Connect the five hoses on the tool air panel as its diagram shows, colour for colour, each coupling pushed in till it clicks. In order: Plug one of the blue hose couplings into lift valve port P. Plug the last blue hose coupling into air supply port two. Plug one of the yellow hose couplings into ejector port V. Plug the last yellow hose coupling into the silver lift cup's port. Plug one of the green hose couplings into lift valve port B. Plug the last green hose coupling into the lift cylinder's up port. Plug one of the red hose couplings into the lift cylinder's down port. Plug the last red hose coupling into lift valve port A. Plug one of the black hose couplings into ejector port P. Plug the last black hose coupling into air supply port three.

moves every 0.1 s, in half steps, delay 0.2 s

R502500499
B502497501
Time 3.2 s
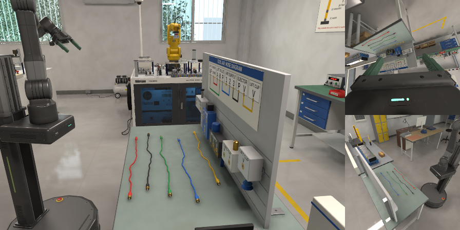C519 R347525646573566482530493595110e323464570

B506490505
B511479510
R504498491 B517469516
B522460520
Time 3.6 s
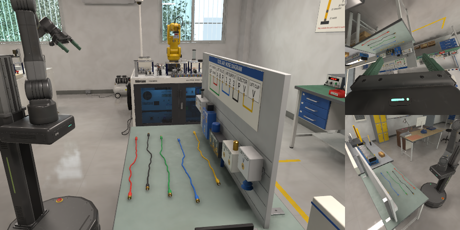C519 R348525645573566483529493595110e323464569

B527453523
B530447526
B532444528
B532443529
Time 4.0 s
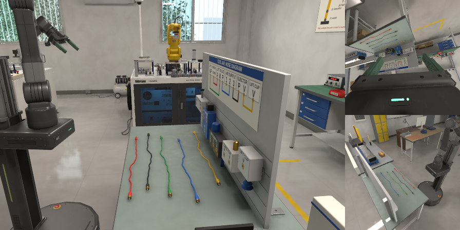C519 R351525627574566487523493597110e331464552

B532443528
B531445527
B529449526
B526455523
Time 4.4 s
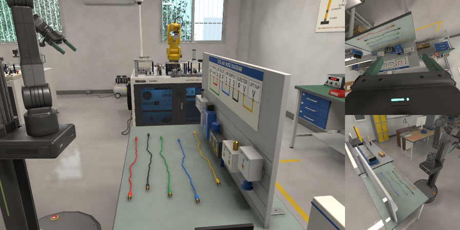C519 R356525607575566493516493599110e343464528

B521462519
B516471514
B511481510
B505491505
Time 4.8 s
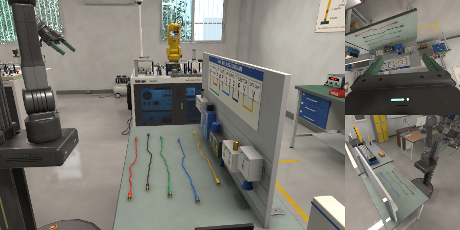C519 R363525587575566499508493599110e355464510

hold
hold
hold
hold
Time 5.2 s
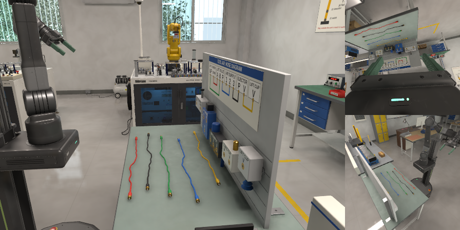C519 R364525585575566500507493600110e358464505

hold
R502502499
R502510499e500510500
R502522499e500524500
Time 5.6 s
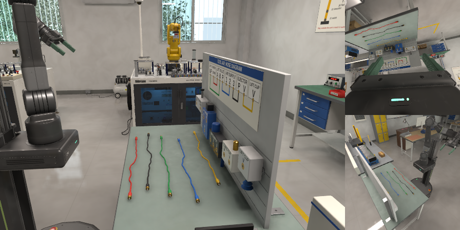C519 R364525585575566500507493599110e358464505

R503534498e502536499
R503544498e500540500
R502550499e499542503
R502550499e499542503
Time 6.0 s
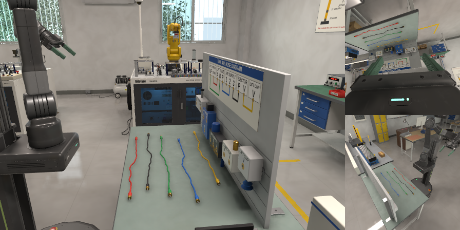C519 R364531585575566500507493600110e358468505

R501544497e500542500
R501540497e500542500
R502540499e500542500
R502542499e500542500
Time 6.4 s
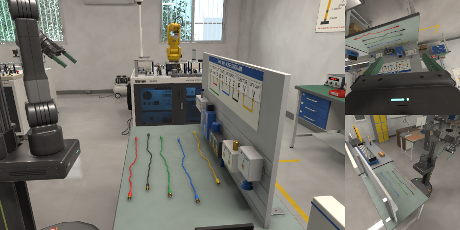C519 R364542585575566500507493599110e358477506

R502540499e500542500
R502538499e500542500
R503540498e500542500
R503540498e502542499
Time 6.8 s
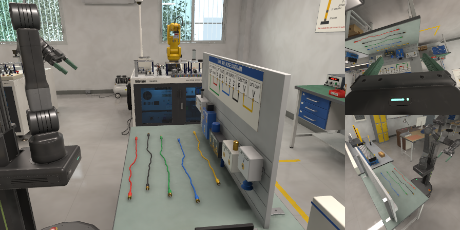C519 R364551585575566500507493600110e358486506

R502540499e500542500
R502540499e500542500
R502532499e501542497
R502520499e502532496
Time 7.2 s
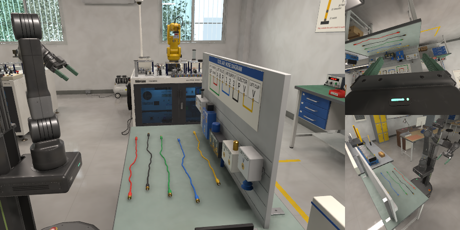C519 R364559585575566500507493600110e358495506

hold
hold
hold
hold
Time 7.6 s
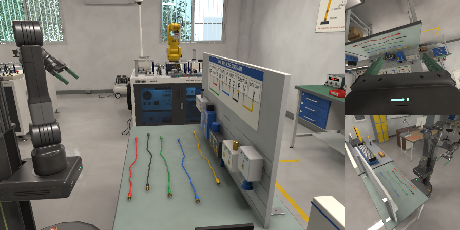C519 R364563585575566500507493599110e358502505

hold
R503502498498502501460
R506504499499504503460
R515508502498508508460
R528514504495516515500
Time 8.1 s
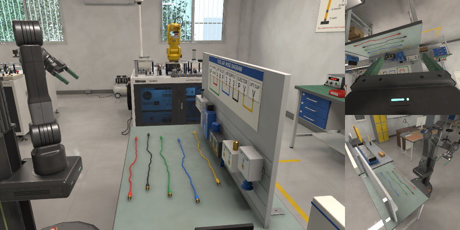C519 R364563585575567499508493599110e358502505

R540522508492524521460
R551528510494530528460
R560532512495536534460
R568534514497538537475
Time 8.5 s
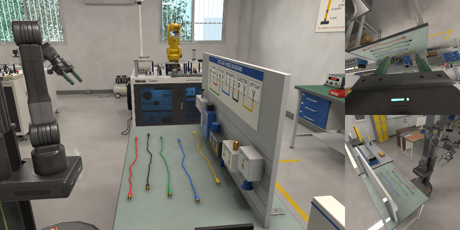C519 R371567587565575486522500598064e356502508

R573534516502538537500
R578532515505538539500
R583528516510538539500
R589526518515538535500
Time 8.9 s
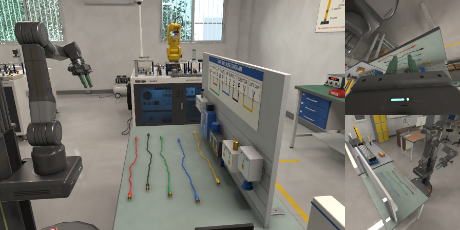C519 R383574590540587471544509589028e355502517

R597524515518538533500
R602522512522536531500
R609520508524534527500
R614518502526534524500
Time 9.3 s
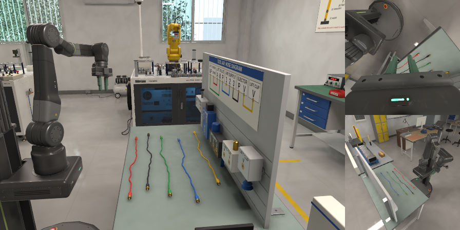C519 R405580595501597475566518573028e362504528

R617516495529532520500
R620514489529532517500
R622514480529530513500
R623514475530528510500
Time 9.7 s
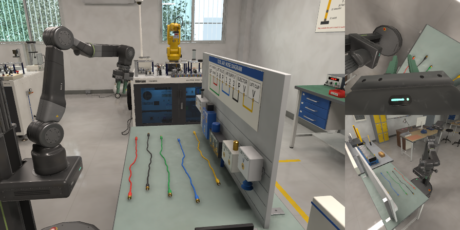C519 R427584596481598494578519560028e374507534

R623514466529528508500
R623514459529528505500
R620516451527526502500
R617518446526524500500
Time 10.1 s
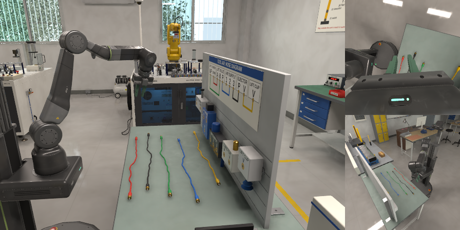C519 R457587591473594523589515543028e390511535

R614522441525524499500
R612528435526524496500
R608534428523524495500
R603544426520522494500
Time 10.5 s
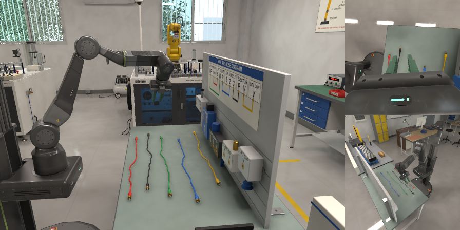C519 R483592579478587545595509529028e406516531

R594562432517520494500
R584576438515516493500
R562588452511512495500
R539594468507508496500
